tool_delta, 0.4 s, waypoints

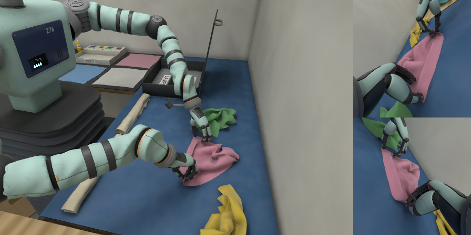R 21 506 405, 4 100 1, 97 -4 26, 0, tips 13 36 102, 17 48 104, 3 46 104. L 85 510 588, 3 100 -3, -64 4 77, 32, tips 13 -17 105, 18 -61 105, 3 -62 105. Base. Camera 527, 0 58 81, 100 0 0

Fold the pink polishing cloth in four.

R500500500500500501500t500507498i500495498m500499499 L500501504499500504499t500500500i500499500m500499500 B500500500
